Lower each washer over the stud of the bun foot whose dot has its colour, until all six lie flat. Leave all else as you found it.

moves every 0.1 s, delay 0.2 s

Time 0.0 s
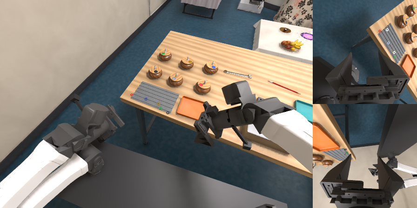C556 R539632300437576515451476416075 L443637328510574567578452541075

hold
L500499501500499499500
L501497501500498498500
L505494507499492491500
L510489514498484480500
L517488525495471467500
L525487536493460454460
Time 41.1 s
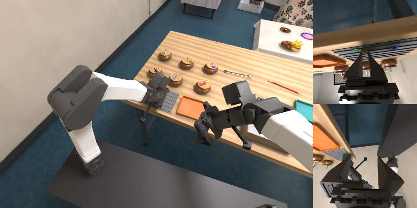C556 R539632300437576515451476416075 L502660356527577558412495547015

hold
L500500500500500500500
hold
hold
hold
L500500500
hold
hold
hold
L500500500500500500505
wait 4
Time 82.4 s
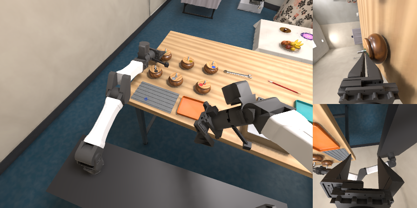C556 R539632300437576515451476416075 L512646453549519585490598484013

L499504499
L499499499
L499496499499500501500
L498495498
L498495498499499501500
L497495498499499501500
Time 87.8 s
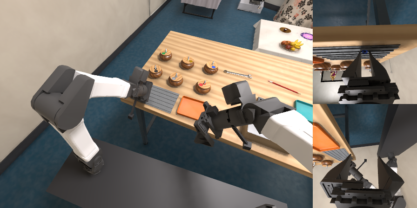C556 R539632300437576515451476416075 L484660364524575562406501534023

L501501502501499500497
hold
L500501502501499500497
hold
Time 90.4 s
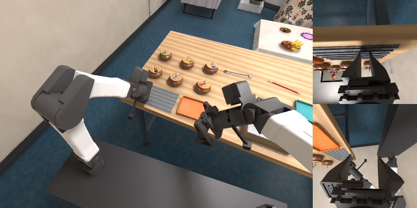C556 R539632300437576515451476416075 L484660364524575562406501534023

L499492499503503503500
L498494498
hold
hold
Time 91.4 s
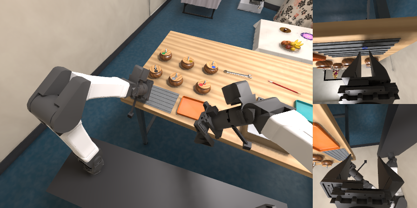C556 R539632300437576515451476416075 L485656365525573564407499537023

L495504487488538522500
L492509481484550528500
L492510480483557528500
L493508480483561526500
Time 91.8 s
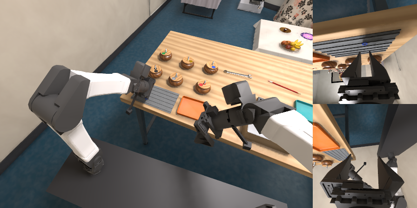C556 R539632300437576515451476416075 L486654366527576559413493548023

L494507481484562521500
L495505482484562516500
L496503484485561511500
L498502487486559506500
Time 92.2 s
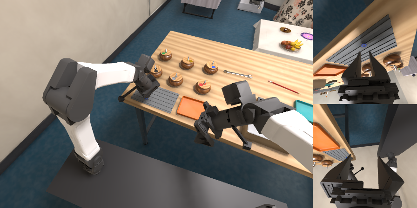C556 R539632300437576515451476416075 L486655365531589532455484588023

L499502492488553502500
L500503496491545499500
L500506497493534498500
L500509497495523498500
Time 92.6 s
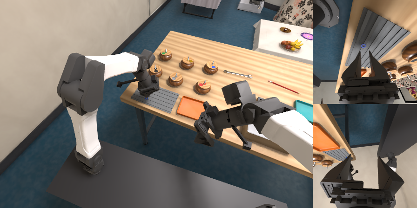C556 R539632300437576515451476416075 L486655366535594506504492600023

L500511496
L501510496
L501507498499505499500
L501505498499503499500
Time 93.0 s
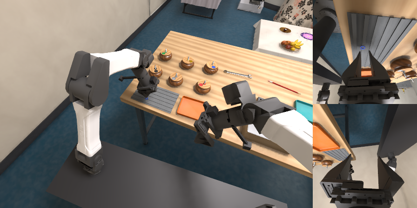C556 R539632300437576515451476416075 L485657366536593495525495597023

L501503499
hold
L501502500
L502503499499500499500
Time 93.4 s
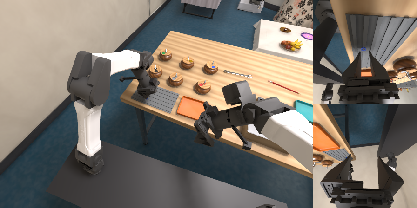C556 R539632300437576515451476416075 L485658365536593493528496596023

L502505498498500500500
L502507498
L501508498497500500500
L501507499
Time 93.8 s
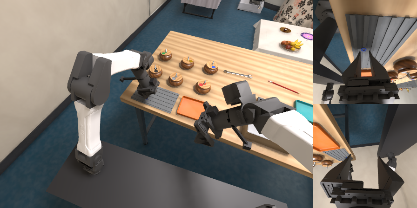C556 R539632300437576515451476416075 L486659365535593492528497596023

L502506500
L502504501
hold
hold
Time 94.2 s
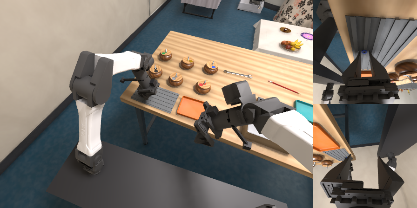C556 R539632300437576515451476416075 L486661365535593491528499596023

hold
L501501499499497499500
L501501498498496499497
L501501498498495500500
L501501498499496500497
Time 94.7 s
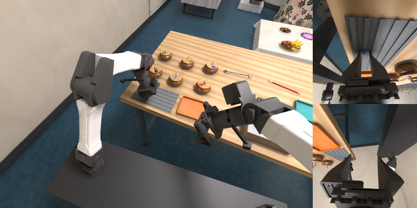C556 R539632300437576515451476416075 L486661365535593491528499596020

hold
L500501498499498500497
hold
hold
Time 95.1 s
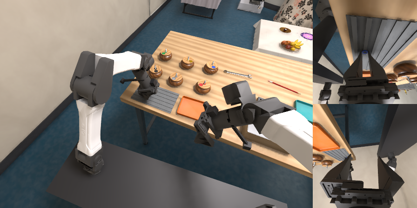C556 R539632300437576515451476416075 L486661365536593491525499597016

L500497499500500500500
L500492499
L500487500500496501500
L501482503500490502500
L510480511502478504500
L521480521504465504500
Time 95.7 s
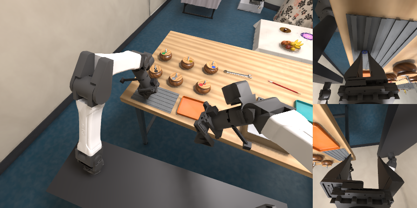C556 R539632300437576515451476416075 L486659365536593493524499597016

L537478529506454501500
L550477537508447497500
L560476541509443492500
L566476542509441486500
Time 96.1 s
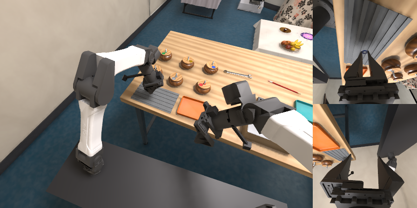C556 R539632300437576515451476416075 L495652372534594508494494600016

L568478541508442481500
L566480537507446478500
L560484532506453477500
L551488526505461479500
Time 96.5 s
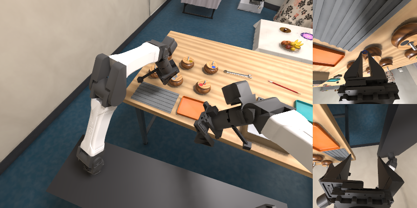C556 R539632300437576515451476416075 L515645383537587533447490584016

L538496519503470484500
L526502514501479489500
L514506509
L506507506
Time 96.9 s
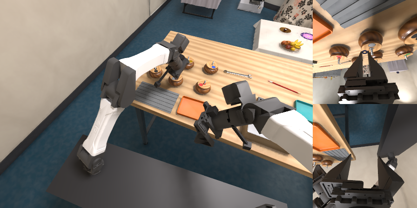C556 R539632300437576515451476416075 L528643389538579548423498564016

L502505504
hold
hold
hold
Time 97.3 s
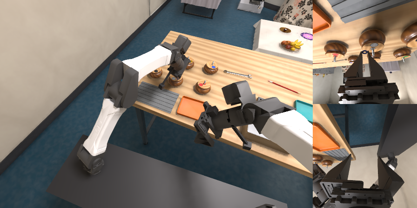C556 R539632300437576515451476416075 L530644389537578550420500560016

L501503502500500500500
L500505501500502502500
L500507501
L500509501501503503500
L499509500500503503500
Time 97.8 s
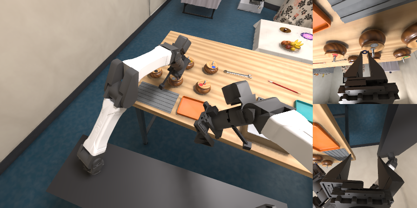C556 R539632300437576515451476416075 L530645390537578550420500560016

L499509501
L499508501
L500507501
L500505501
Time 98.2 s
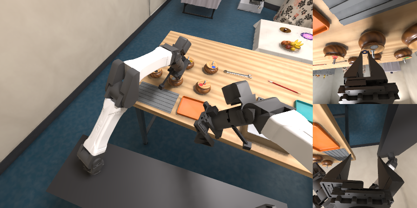C556 R539632300437576515451476416075 L530647390537579549421499562016

hold
hold
hold
R500499502500501500500 L501502502501501500506
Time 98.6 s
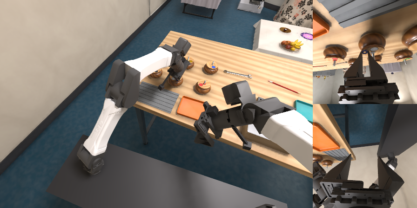C556 R539632300437576515451476416075 L529648389536580548421498562016

R500498507499505500500 L501501502
R498498523499515501500 L502496500501500499500
R495498542498529503500 L502489499502499498500
R491499566497544507500 L501483497503498498500
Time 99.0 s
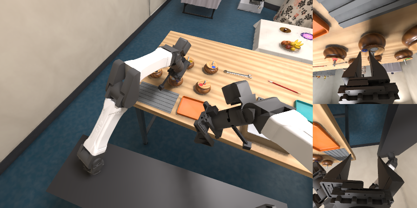C556 R539632301437576516449476418075 L529648389536580548422498562022

R487499585497557512460 L498477495503497497500
R485499595497563517460 L485473492502495498500
R485499598499564522460 L467473489501493499519
R486497596500562527467 L447474484498491501500
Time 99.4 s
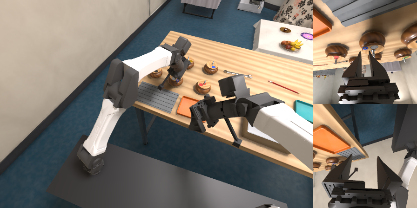C556 R536633315443575532426469440059 L529644388537579550421498561022

R487495592502560531500 L431475479497489503500
R489491588504557535500 L423478475496488504500
R490488585506555539500 L420481469495488504500
R492485581507552543500 L420486464494488504500
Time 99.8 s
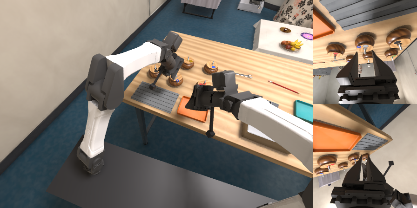C556 R532637340455566561414449492015 L511636382531580551416498554041

R494483578509550546500 L421491461494488504500
R497481573510547548500 L424496456493489504500
R500482568511543548500 L427500453493490504500
R502487559511537545500 L431504451493491503500
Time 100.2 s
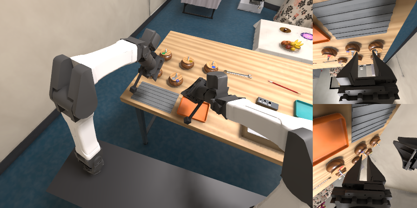C556 R529638360467550580441423525015 L487631371522583551410498543041

R503493550510531540500 L437506452494492502500
R503497538509523531500 L449507459495494502500
R502499528508516522500 L464506469496495501500
R502499518506510514500 L479504481
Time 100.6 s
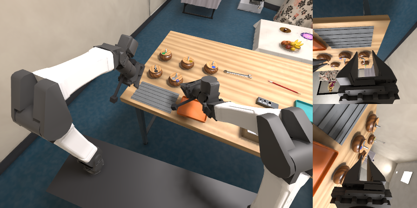C556 R529641374479537590481408533015 L467632358515586548406497533041

R501499511
R501498506
hold
hold
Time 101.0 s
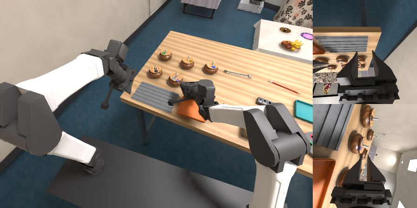C556 R530642378482532593493405531015 L462633354513587547405498530041

hold
R501501503500501502500
R501504506
R500507509500500502500
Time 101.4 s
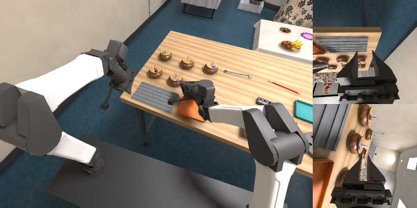C556 R530642378482531593494405530015 L462633354513587547405498531041

R498509512500500503500
R498511514
R498511515500500504500
R498511515500500504500
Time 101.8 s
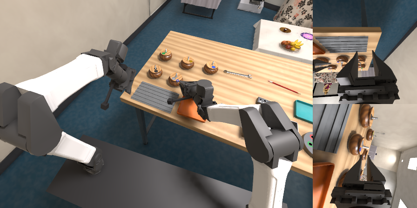C556 R530645381482531593495405531015 L462633354513587547405498531041

R498511514500501504500
R498510512
R498508510
hold
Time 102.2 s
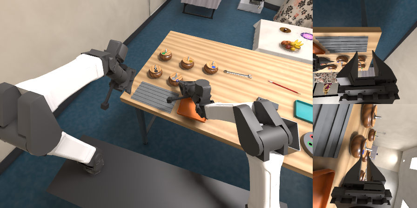C556 R530649385482532593497405532015 L462633354513587547405498531041

hold
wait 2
R502501503500501501500
R503503504499501500500
R504504506499502500500
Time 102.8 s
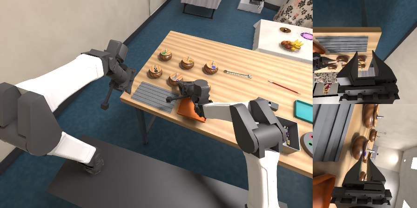C556 R529650386482532593497405532015 L462633354513587547405498531041

R503505507
R502507506
R501507505
R501506504
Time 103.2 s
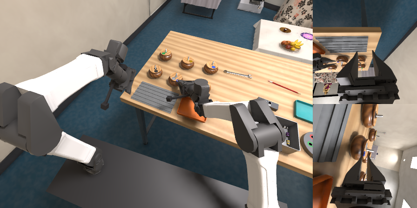C556 R530650388483531594498405531015 L462633354513587547405498531041

R501504504
hold
hold
hold
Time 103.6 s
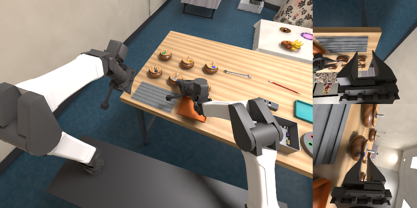C556 R529650389483531594498405531015 L462633354513587547405498531041

R502505500498501500496
hold
R502505501498501500497
hold
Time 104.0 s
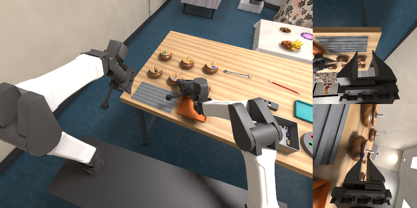C556 R529650389483531593498405531011 L462633354513587547405498531041

R502504501498501500497
R502505500
hold
hold
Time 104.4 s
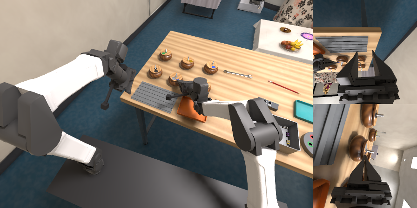C556 R529650390483532593498405532001 L462633354513587547405498531041

R501500500499500500500
R500497499
R500496499
R500496498498500500500
hold
R500498499498500500514
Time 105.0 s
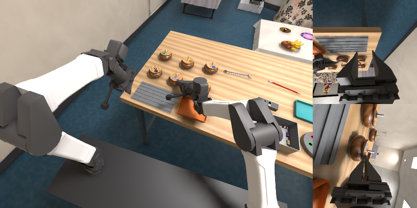C556 R529649390483532593498405532001 L462633354513587547405498531041

R500499499
hold
hold
hold
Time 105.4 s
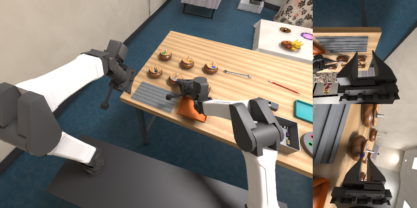C556 R529649389483533593497406533015 L462633354513587547405498531041

hold
R500498501501500500500
R500499502
R501499502502501500500
R502499503503501500500
R502499503
R501500503503501500500
R501501503503501500500
hold
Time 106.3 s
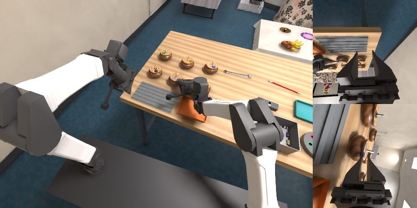C556 R529650389483532593497405532015 L462633354513587547405498531041

hold
hold
hold
R501499502501501500496
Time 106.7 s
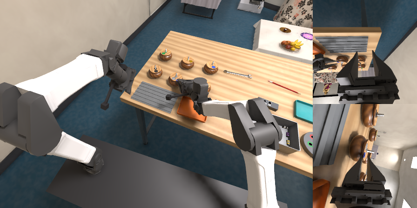C556 R529650390484531594498405531015 L462633354513587547405498531041

hold
R501499502501501500497
hold
R501499502501501500497
hold
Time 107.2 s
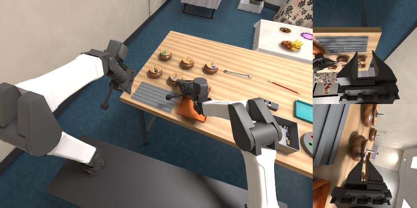C556 R529650390484531594498405531007 L462633354513587547405498531041

hold
hold
hold
hold
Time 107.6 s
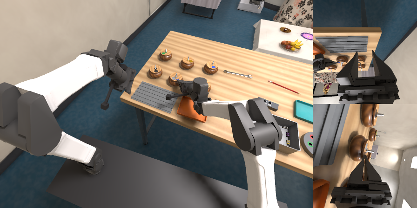C556 R529650390484531594498405531001 L462633354513587547405498531041

R500496500501500500500
R499491499500500500500
R503484500500501500500
R509478504499503500500
R518475510499505499500
R527477517499507499500
R539482525499510500500
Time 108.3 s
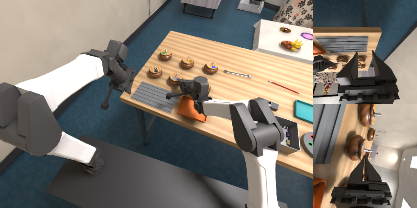C556 R530646390484530594498405530001 L462633354513587547405498531041

R547488531499511500500
R551490534499512500500
R554495534499513501500
R556498532499513501500
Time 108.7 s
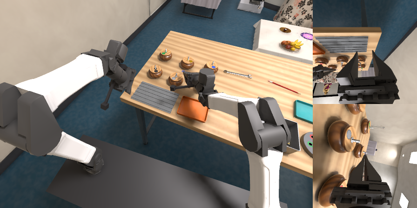C556 R540637398492527596501404527001 L462633354513587547405498531041

R558499531500513501500
R559502530501513501500
R559504530501513500500
R559506529501512500500
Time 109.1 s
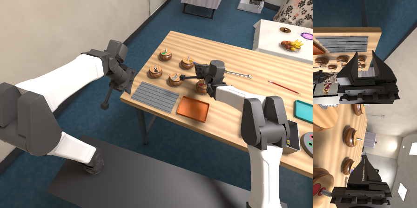C556 R557633409503524597504403524001 L462633354513587547405498531041

R558508527501512500500
R554512523501511501500
R548517518501510501500
R537520513500508501500
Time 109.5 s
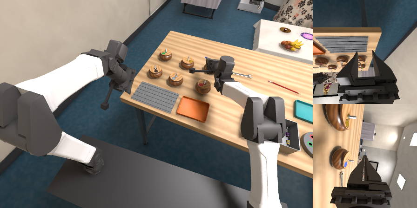C556 R574633418515520597507402519001 L462633354513587547405498531041

R525521508
R514517504498503501500
R506513502
R503509501
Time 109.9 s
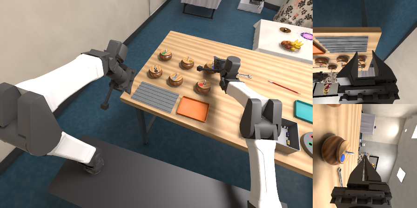C556 R585637423522519596508402517001 L462633353513587547405498531041

hold
hold
R501506500
hold
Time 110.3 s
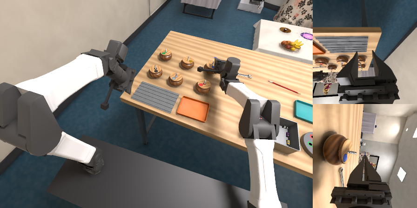C556 R586639423522519596508402518001 L462633354513587547405498531041

R499508499498500501500
R498509498498499500500
R498512498
R498515498498498501500
R498514499498498501500
R497514499498498501500
